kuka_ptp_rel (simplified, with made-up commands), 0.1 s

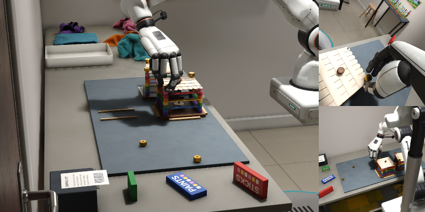R joints 7 39 74 -6 110 -167, 623 34 140, 0 0 -100, -48 88 0, 26, tips 21 43 177, 33 90 178, 9 90 178, -14 57 94, -30 55 84. Torso joints 482. Base. Camera 981 1706 711, -18 -92 -36, -98 20 0

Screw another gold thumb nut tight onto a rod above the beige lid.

PTP_REL {A1 0.08, A2 -0.12, A3 0.20, A4 0.39, A5 -0.33, A6 0.41}
GRIP(24.0)
SET_thumb({thumb_x -0.1, thumb_y 3.5, thumb_z 0.0})
SET_index({index_x -0.5, index_y -1.5, index_z 0.0})
SET_middle({middle_x 0.0, middle_y -3.6, middle_z -0.2})
